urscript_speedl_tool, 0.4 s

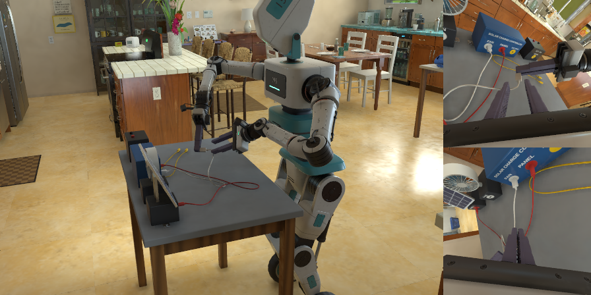R -127 624 1724, -10 73 -67, 11 68 72, 3. L -47 601 1681, -76 45 47, 6 -68 73, 37. Base. Camera 736, -1 34 94, 100 3 0

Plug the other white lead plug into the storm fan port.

speedl(in_tool([-0.002, 0.001, -0.009, 0.07, -0.04, -0.04]), a=5) # right
rq_move(255) # right
speedl(in_tool([-0.007, 0.009, 0.019, -0.08, 0.03, -0.03]), a=5) # left
rq_move(182) # left
set_base([0.000, 0.000, 0.000])
